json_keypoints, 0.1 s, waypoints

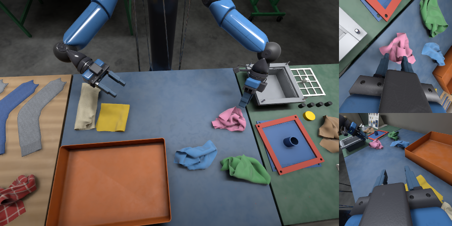R 414 -168 169, 44 82 -38, 88 -47 0, 50. L 420 391 94, 51 -7 -86, 59 -70 41, 37. Base. Camera 738 10 704, -39 5 -92, 0 100 6
{"right": {"points": [360.7, -265.5, 214.4, 382.7, -150.9, 169.3, 444.6, -184.3, 169.5]}, "left": {"points": [359.2, 399.2, 196.8, 437.3, 371.5, 105.5, 403.7, 410.9, 82.4]}, "base": [0.0, 0.0, 0.000]}

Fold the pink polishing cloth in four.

{"right": {"points": [360.6, -265.6, 214.1, 382.5, -151.1, 168.9, 444.4, -184.4, 169.3]}, "left": {"points": [353.2, 401.5, 188.2, 436.2, 377.9, 100.7, 401.3, 408.2, 75.3]}, "base": [0.2, 0.1, 0.000]}
